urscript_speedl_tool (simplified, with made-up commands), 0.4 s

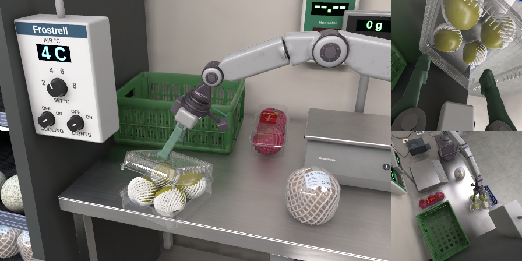R -63 443 880, -46 88 15, -31 0 -95, 90. Camera 598, 0 42 91, 100 1 0

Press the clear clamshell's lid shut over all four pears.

speedl(in_tool([0.032, 0.046, 0.083, -0.01, -0.08, -0.01]), a=5)
rq_move(26)
